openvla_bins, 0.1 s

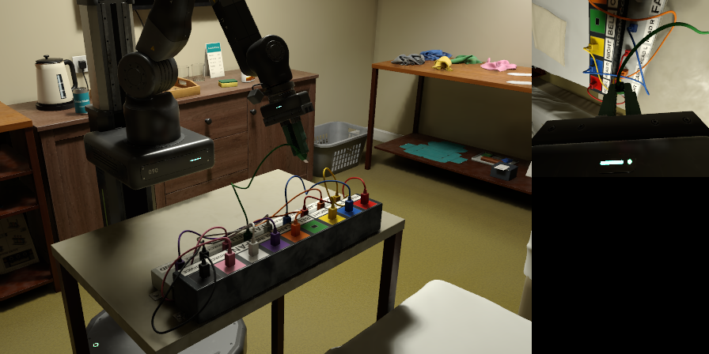R 78 -64 1146, 33 94 12, -76 19 62, 12. Base. Camera 566, 0 -93 -38

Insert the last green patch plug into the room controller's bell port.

131 135 112 115 130 147 0 128 128 128
